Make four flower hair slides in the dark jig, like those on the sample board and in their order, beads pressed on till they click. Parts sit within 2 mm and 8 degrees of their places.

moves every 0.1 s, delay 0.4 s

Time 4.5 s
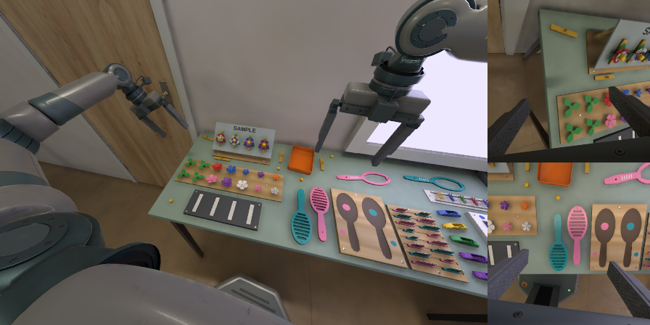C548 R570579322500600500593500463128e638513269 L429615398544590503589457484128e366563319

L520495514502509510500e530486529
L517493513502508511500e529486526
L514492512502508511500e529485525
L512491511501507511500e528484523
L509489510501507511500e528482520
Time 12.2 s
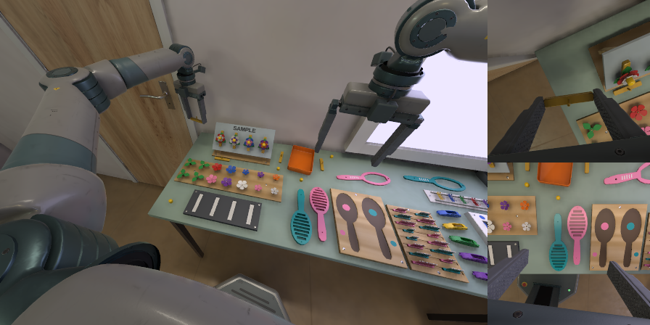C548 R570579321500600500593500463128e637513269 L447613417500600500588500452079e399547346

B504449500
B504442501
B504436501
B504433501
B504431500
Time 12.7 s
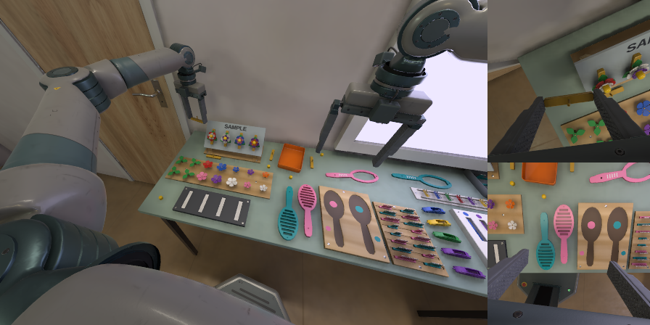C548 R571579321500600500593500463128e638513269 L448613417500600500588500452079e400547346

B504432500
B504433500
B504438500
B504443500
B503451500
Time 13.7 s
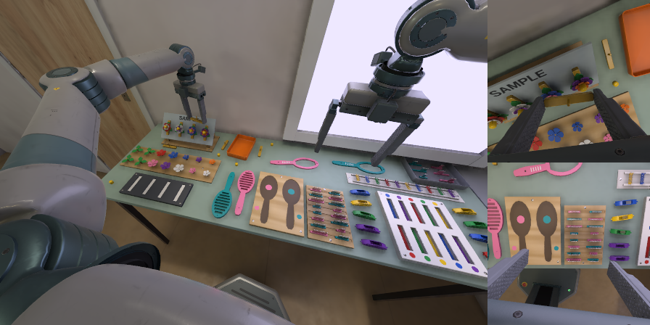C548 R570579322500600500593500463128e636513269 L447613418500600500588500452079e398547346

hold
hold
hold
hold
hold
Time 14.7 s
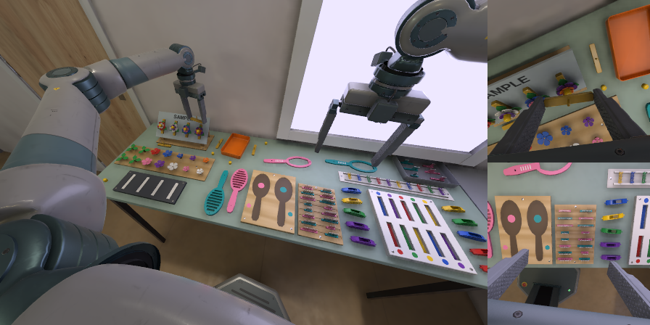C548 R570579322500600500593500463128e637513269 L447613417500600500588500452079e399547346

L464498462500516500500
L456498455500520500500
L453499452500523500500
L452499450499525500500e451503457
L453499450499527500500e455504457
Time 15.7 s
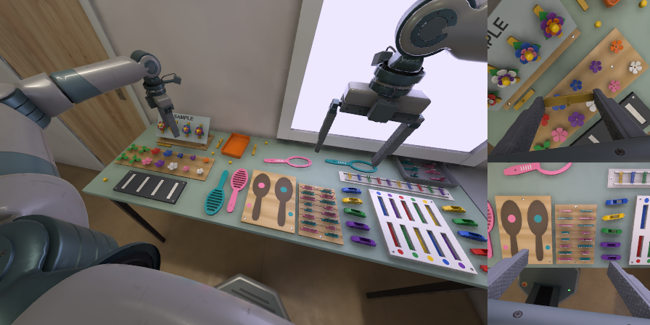C548 R570579322500600500593500463128e637513269 L420613391500600501557501418079e368550322

L454516453500529501500
L457525455500528500500
L460533458499527500500
L464540462500525500500e484507456
L467544466500522500500e488507461
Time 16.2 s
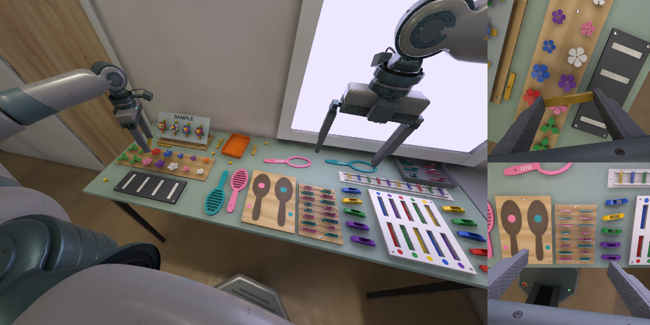C548 R570579322500600500593500463128e638513270 L400616372500600501518501402079e353553300

L472545471500518500500e491506468
L478541476500513500500
L485533484500508501500
L492525490
L497514496
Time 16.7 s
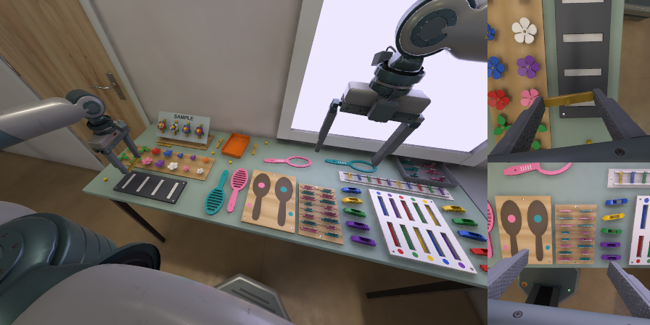C548 R570579322500600500593500463128e638513270 L385632357501600500484500401079e346555281

hold
hold
hold
hold
hold
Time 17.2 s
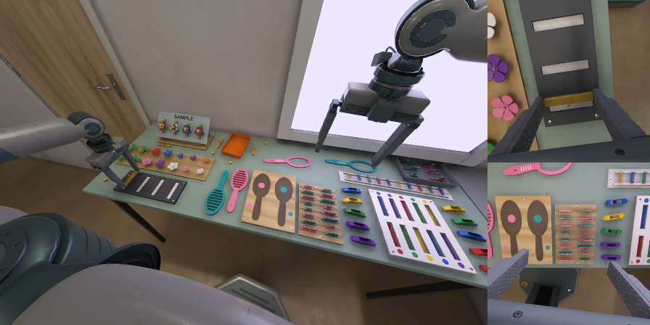C548 R570579322500600500593500463128e638513270 L381643353500600500477500403079e345556278

hold
L494500500
L487502501
L483507501
L484510501
L489511501501500500500
L495509500
L499507499
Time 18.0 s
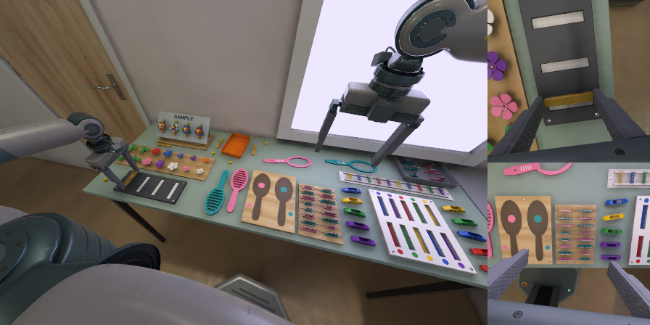C548 R570579322500600500593500463128e638513270 L378644353500600500477500403079e345556278

L501505499
hold
hold
L500499499
hold
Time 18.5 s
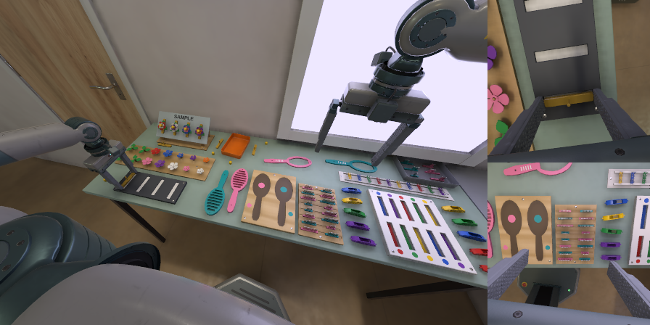C548 R570579322500600500593500463128e638513270 L375648354500600500477500403079e345556277

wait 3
L500499499
hold
hold
L500499499500500500510
L500499499500500500508
hold
hold
L501494499
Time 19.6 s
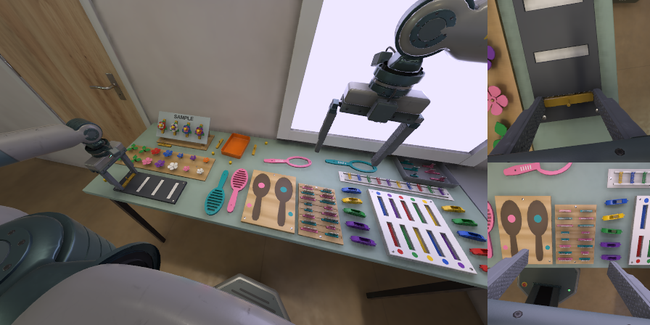C548 R570579322500600500593500463128e638513270 L375649354500600500477500403079e345556278

L501487499
L508479502500498500500
L521472508500494500500
L537472514500489500500
L551478520500485500500
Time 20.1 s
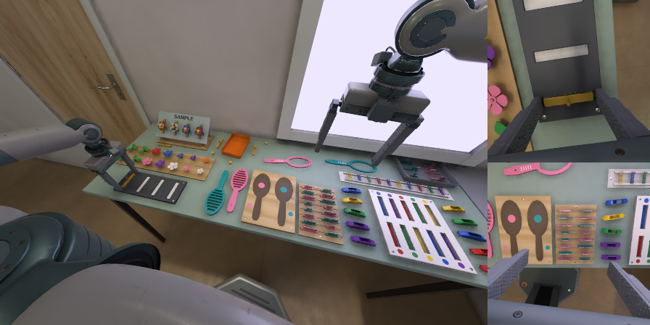C548 R570579322500600500593500463128e638513270 L375648354500600500477500403087e345555278

L559486523500481500500
L563492524500478500500
L565494525500476500460
L565496524500475500460
L565496524500474500460e530498557
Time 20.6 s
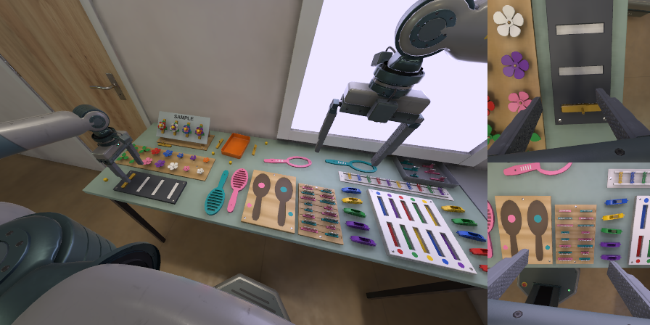C548 R570579322500600500593500463128e638513270 L389639360500600500492500400087e348555287

Re500499501 L564496524500473499478e533496555
L565496525500472499500e536495556
L564496525500471500500
L565496525500471500500
L564496525501471500500
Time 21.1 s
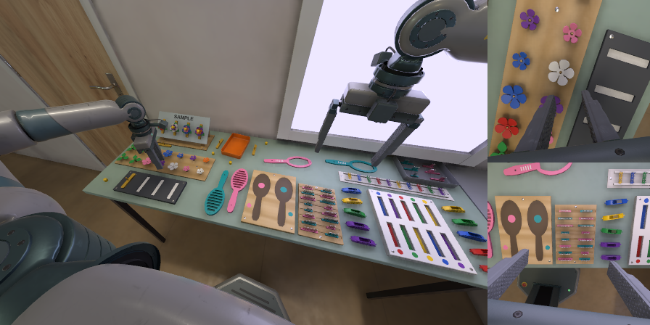C548 R570580322500600500593500463128e638513270 L416638370500600500528500404026e358555309

L564497526501472500500
L562497529501472500500
L558499535500473499500e553500543
L553501542500474499500e556500540
L545503549501475499500e557502536
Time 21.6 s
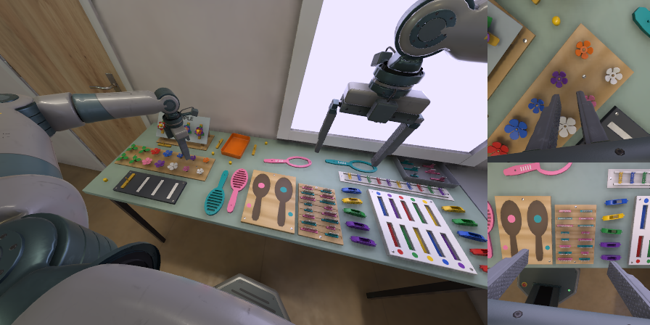C548 R570579322500600500593500463128e637513269 L442636381500600500564500423026e376554330

L537505555501477500500e558504533
L528506556501480500500
L520507554501483500500
L513506545501487500500
L508505533501492500500
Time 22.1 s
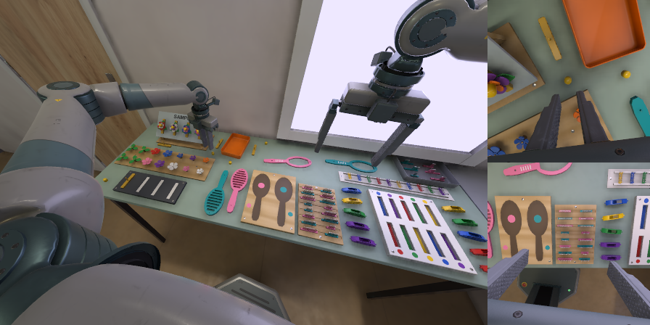C548 R570579322500600500593500463128e637513269 L462637397500600499586500449026e393554343

L505502521502496500500
hold
hold
hold
hold
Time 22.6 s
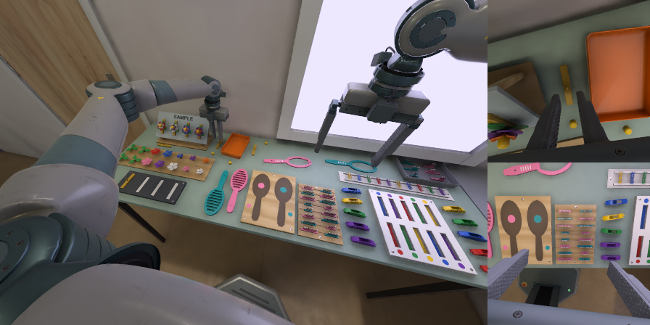C548 R570579321500600500593500463128e637512269 L469640416500600499595500468026e414557353

L500507500500500500500
L500515500
L501522499
L501523499
L500520499
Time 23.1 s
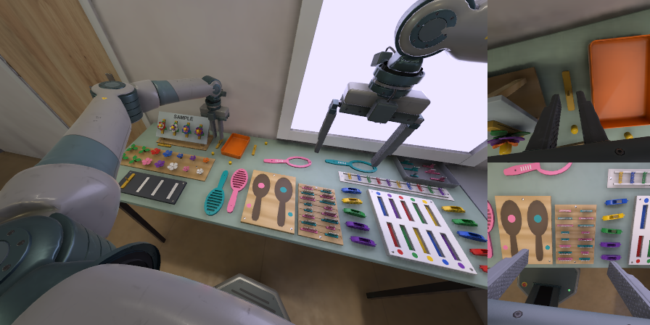C548 R570579321500600500593500463128e637512269 L470641418500600500595500468026e415558353

L500515499
L500508499e505503501
hold
hold
hold
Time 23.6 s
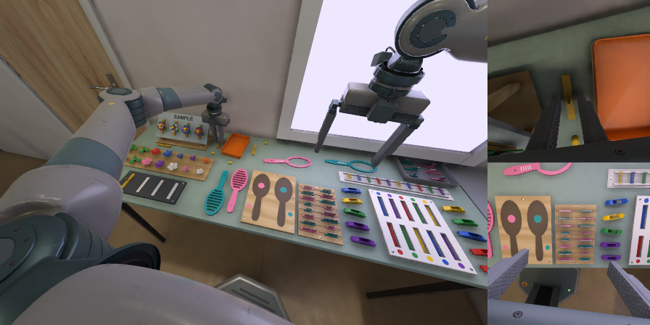C548 R570579321500600500593500463128e637512269 L470650418500600500595500468026e417563353

hold
L500499499500500500484
hold
hold
hold
L501498498
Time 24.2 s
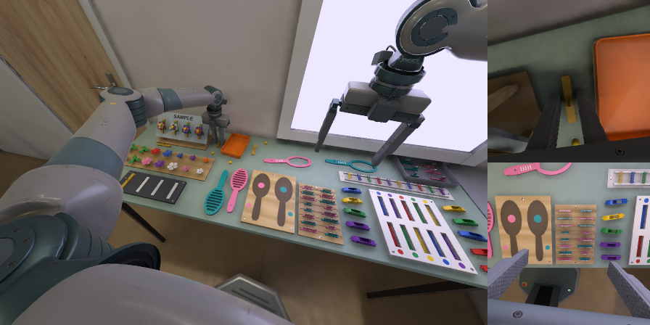C548 R570579321500600500593500463128e637512269 L470650418500600500595500468026e417562353

L501492498
L500483497
L498471489
L495464477500499500500
L491466460
L487473447e458484483
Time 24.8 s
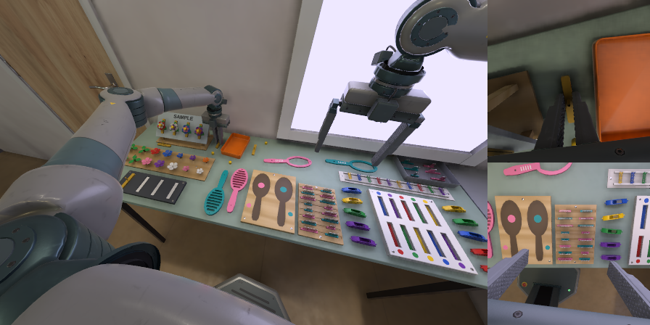C548 R570579321500600500593500463128e637512269 L470649418500600500595500468013e416561353

L482483439499498500500e453487479
L477489438
L470495439499498500500
L463497443499498500500
L457499447499498500500
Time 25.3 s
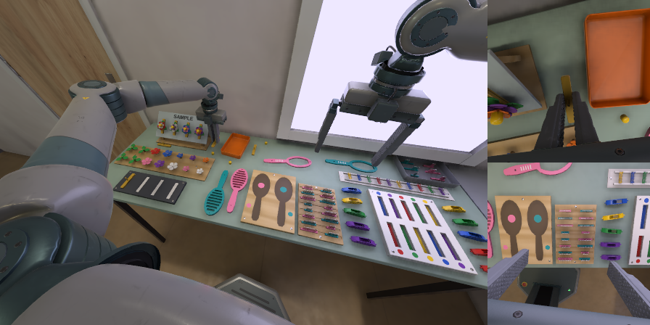C548 R570579321500600500593500463128e637513269 L466637403500600501595500469013e401555348

L452501450498498500500
L449503454499498500500
L448504456499498500500
L447503457499498500500
L447503457499498501500
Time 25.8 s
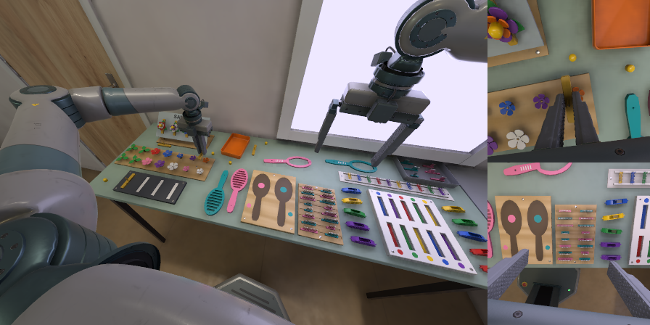C548 R570579322500600500593500463128e637513269 L451636380500600501596500472013e380554334

L447503458499498501500
L449503459
L453503462500499500500
L459502466500499500500
L468502474
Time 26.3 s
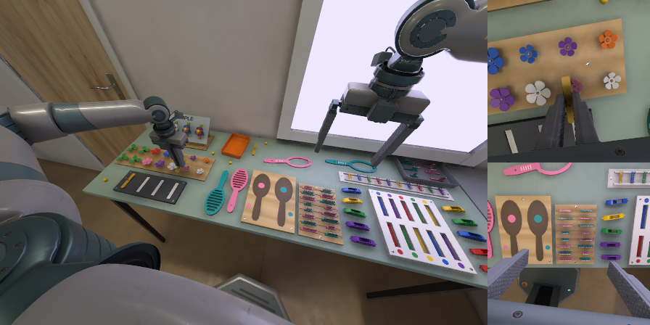C548 R570579322500600500593500463128e637513269 L429638363500600500597500475013e361555313

L478501482
L488500490
hold
hold
hold
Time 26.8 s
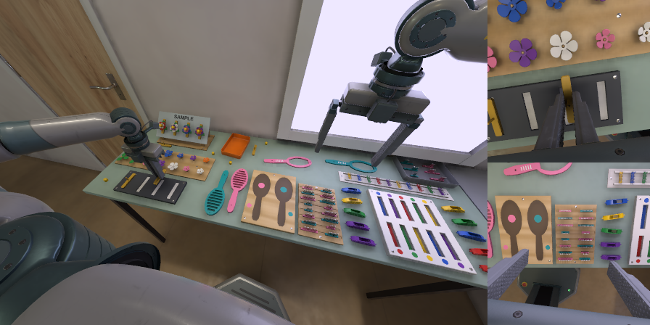C548 R570579322500600500593500463128e638513270 L413640352501600500597500476013e351555297

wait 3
L499504493
L498510488
L498516486500499500500
L499518489
L500516493
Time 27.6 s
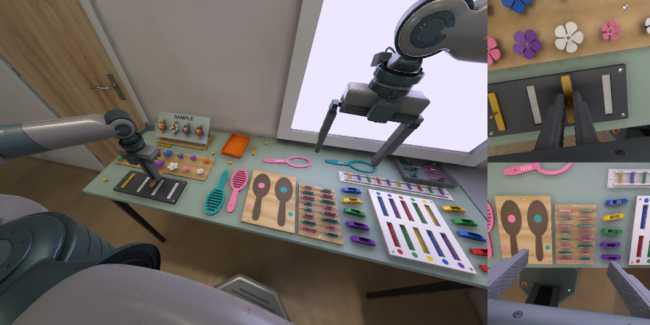C548 R570579322500600500593500463128e637513270 L411640350500600500597500476013e350555293

L500513496
L500509499
L500506499
hold
hold
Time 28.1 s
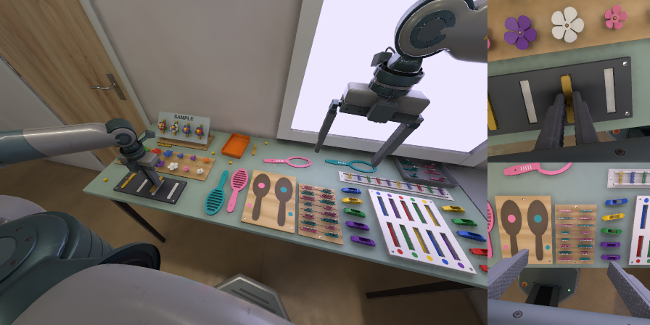C548 R570579322500600500593500463128e637513270 L410646346500600500597500477013e349556291

L500501499
hold
hold
hold
L501500499500500500510
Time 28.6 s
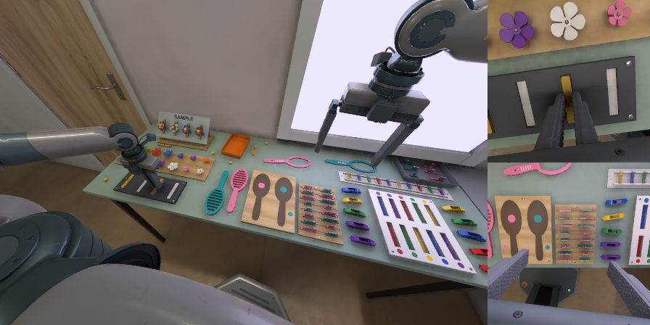C548 R570579322500600500593500463128e637513270 L410649346500600500597500477013e349556292

L501500499500500500509
hold
hold
L500494499
L500486499
L498478508
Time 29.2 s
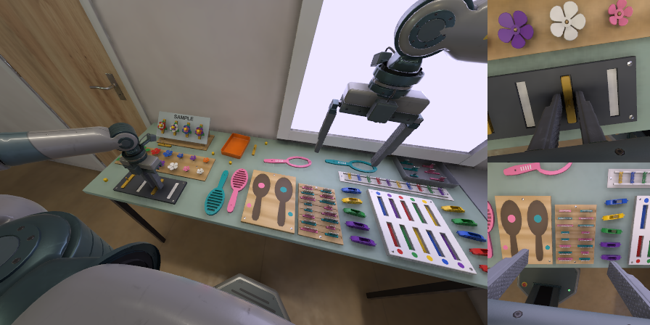C548 R570579322500600500593500463128e637513270 L410649346500600499597499477022e349556292

L495473524501500500500
L490475542
L487482557502500500500
L484490564
L483496568502500500500
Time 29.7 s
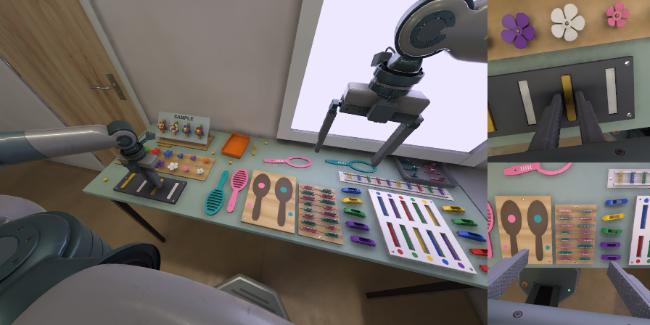C548 R570579322500600500593500463128e637513270 L410646346500600499597499477022e349555291

Re499500501 L483499568502500500540e521498539
L483500569503500500540
L483499570503500501540
L482499571503500501535
L483500567503500501500
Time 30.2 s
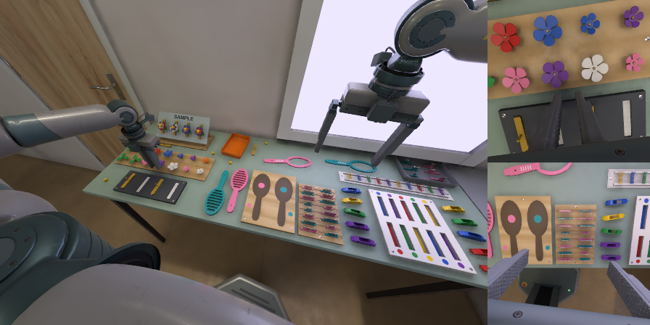C548 R570579322500600500593500463128e637513270 L405639368501600501597499477022e354556301

L485501561503500500500
L487500550
L491500537
L494499523
L497499511
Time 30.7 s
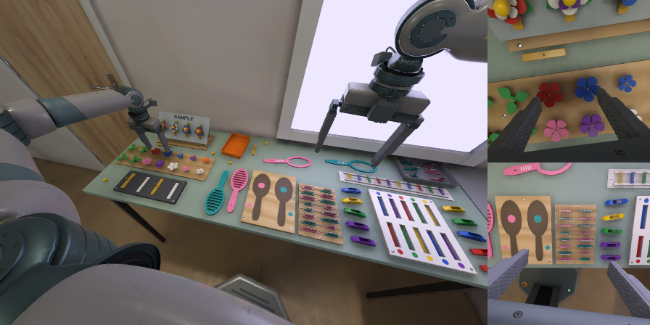C548 R570579322500600500593500463128e637512269 L398640397502600503597499477090e365555318

hold
L500499500
hold
hold
hold
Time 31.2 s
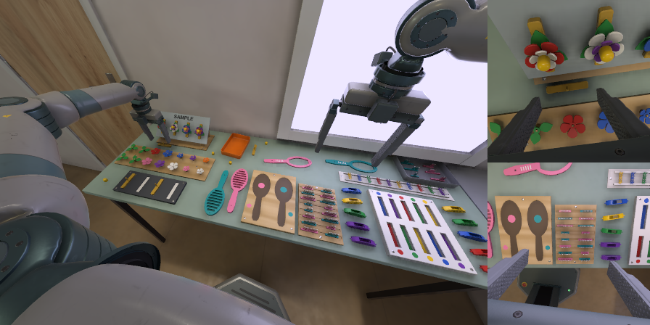C548 R570579322500600500593500463128e637512269 L394640412502600504597499477090e373556327

hold
hold
L501498498
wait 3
L501506500
L501514500
L501522501
L501524500e508506507
L501520500
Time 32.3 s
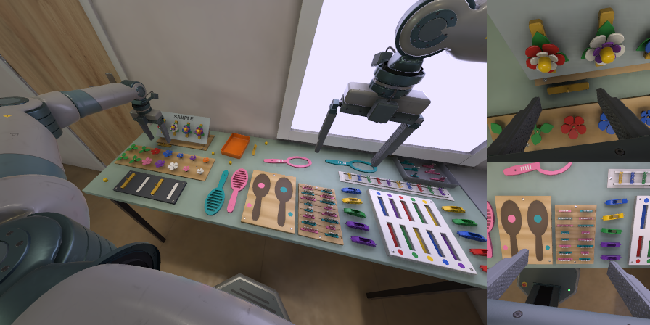C548 R570579322500600500593500463128e637512269 L394640413501600505597500477090e373556328

L500515499
hold
L501503499501500500486
hold
hold
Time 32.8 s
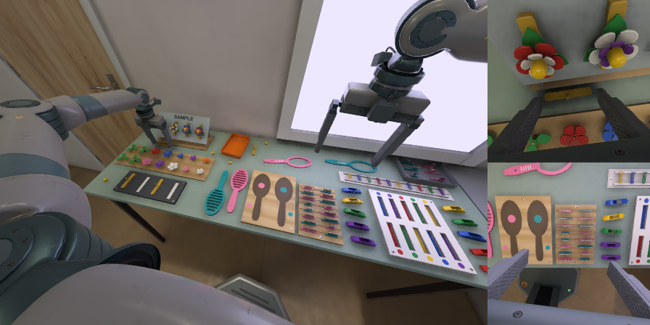C548 R570579322500600500593500463128e637512269 L394649413502600505597500477090e375558329

hold
L500497499
L500490498
L500482495500498500500
L499472483500490500500
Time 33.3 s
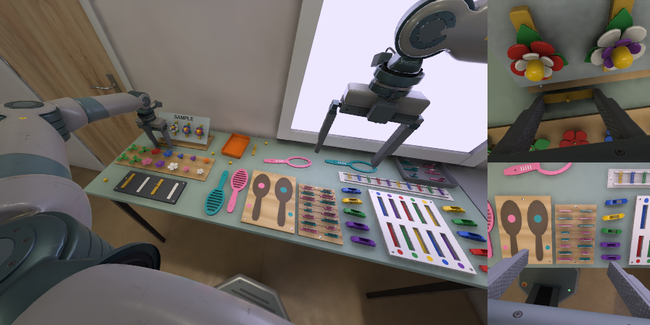C548 R570579322500600500593500463128e637513269 L394651413502600505597500477079e375559329

L497468467500479500500
L495473450500467500500
L494481439500458500500
L495490435499452499500
L495496435499450499500
L496499437499449499500
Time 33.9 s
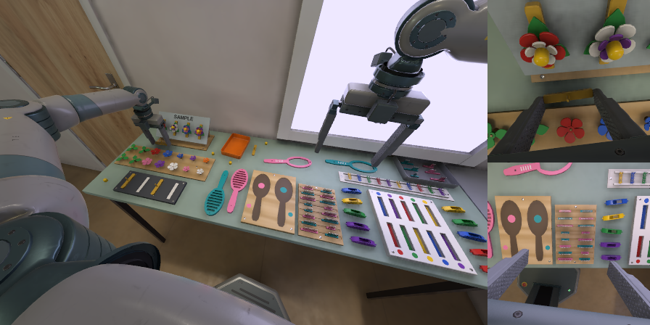C548 R570579321500600500593500463128e637512269 L394643407500600506600500491079e367556321

L495500437499449499500
L495499435499448499500
L495499434499449499500
L495499436499455500500e482503456
Re498503502 L496499441499463500500e485504459
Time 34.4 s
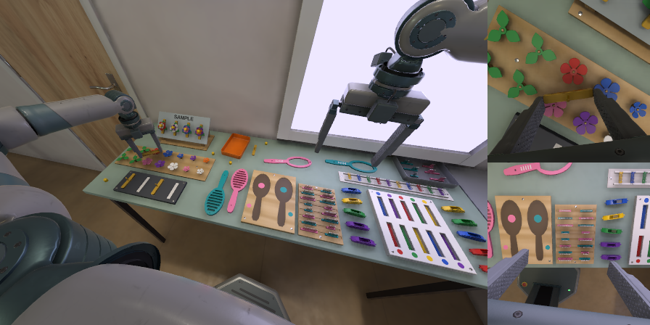C548 R570579322500600500593500463128e638513269 L391640382497600505583500555079e354555302

L497499454499474500500e490505467
L498499467499484500500
L499500481
L500500490500497500500
hold
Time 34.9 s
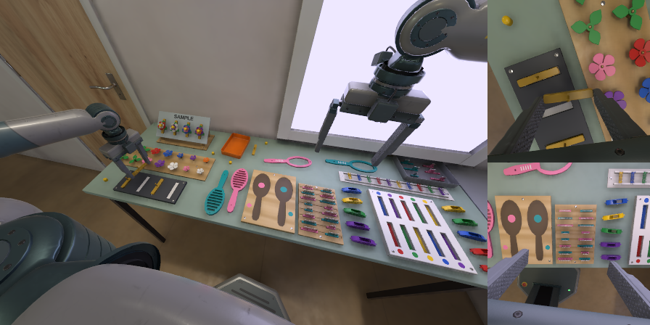C548 R570579322500600500593500463128e637512270 L389639359495600503537499593079e347555287

hold
hold
hold
hold
L507503498
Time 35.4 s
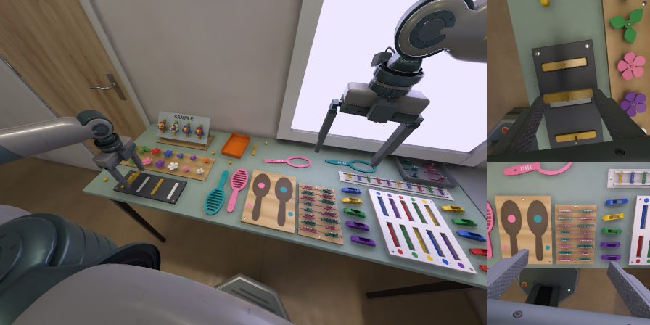C548 R570579322500600500593500463128e638513270 L388640350495600501523500597079e345556280

L513508497
L517514496
L515518496
L510517497
L505514498500499499500
L502510499
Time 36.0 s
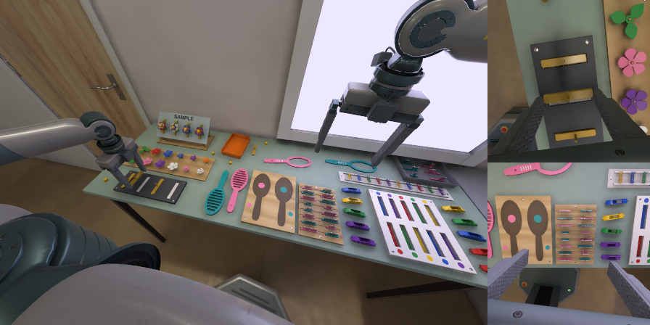C548 R570579322500600500593500463128e638513270 L391642350494600502523500597079e346556282

L500506499
L501503499
L500501499
hold
hold
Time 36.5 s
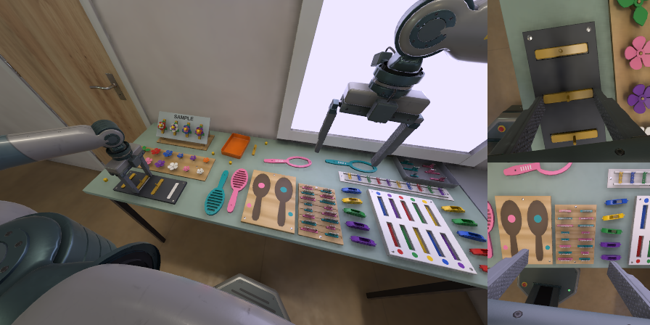C548 R570579322500600500593500463128e638513270 L394648350495600501523500597079e347556284

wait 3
L499500499500500501510
L499500499500500501508
hold
hold
L501497499
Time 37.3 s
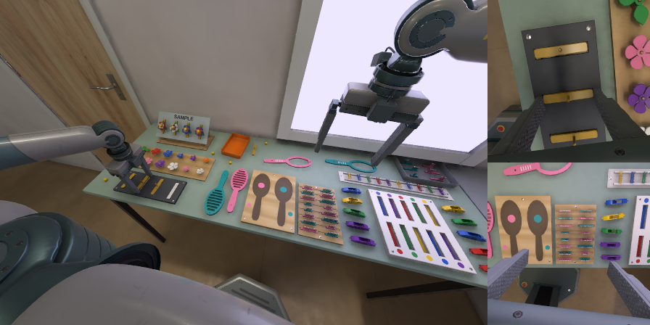C548 R570579322500600500593500463128e637513270 L394648350495600501523500597088e347556285

L501491499
L504483500500501500500
L515473505500504499500
L529467511500509499500
L544469518500513499500
L555475523500517500500
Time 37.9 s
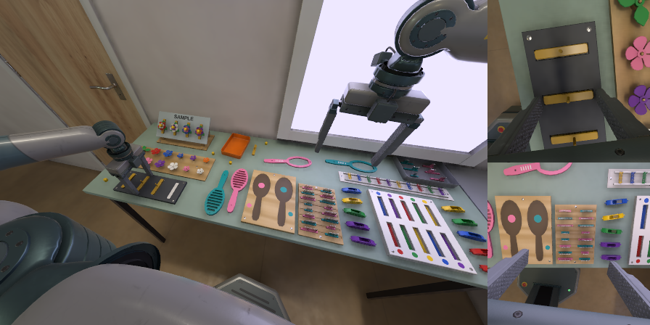C548 R570579322500600500593500463128e637513270 L394648350495600501523500597087e347556284

L561483526500520500500
L564487528500522500460
L565491528500523499460
L565492528500524499460e539494561
L565494528500525499500e542493559
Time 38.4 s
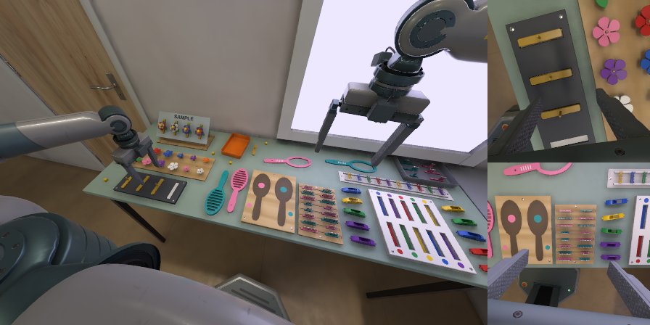C548 R570579322500600500593500463128e638513270 L406637355496600502535500594087e350555294

L565496528500526499500e546494555
L565497528500527499500e550496553
L565498527500528499460e552497550
L565498528500528499478e554498547
L565498528500528499500e555498543
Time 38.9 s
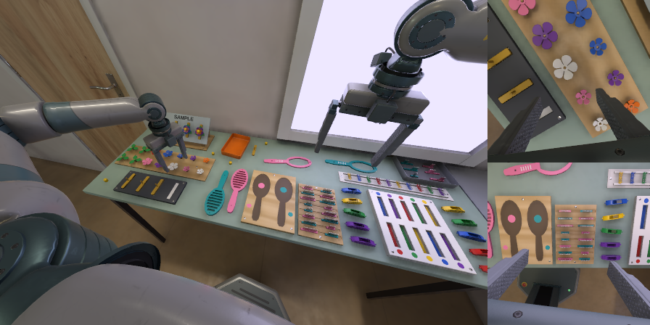C548 R570580322500600500593500463128e637513270 L435634368497600502566500575087e368554322

L565499528499527499500e559498541
L565499528500527499500
L565500528500526500500
L565502527500526500500
L565505527500525500500
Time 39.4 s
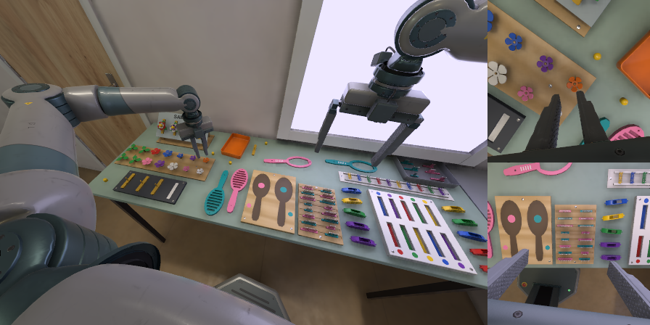C548 R570579322500600500593500463128e637513269 L461633380499600502590500543026e390552341

L565507527500524499500
L564509527500522499500
L563510527500521499500
L557511525501518500500e568510512
L550511522501514500500e563508508
